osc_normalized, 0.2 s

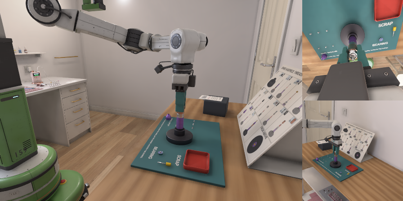R 875 7 134, 0 0 -100, 0 -100 0, 25. Base. Camera 965 -584 340, -31 90 -29, 95 32 0

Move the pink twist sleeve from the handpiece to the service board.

[0.002, 0.001, 0.060, 0.000, 0.000, 0.000, 0.60, 0.000, 0.000, 0.000]
